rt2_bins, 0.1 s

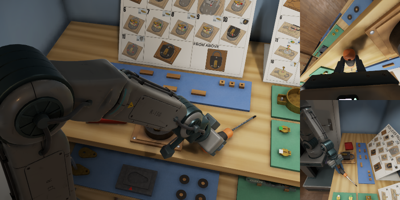R 395 -263 873, 39 -33 -86, 65 76 0, 31. Camera -93 -257 1584, 63 21 -75, 25 -97 -6

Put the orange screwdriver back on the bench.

0 128 128 128 128 128 128 124
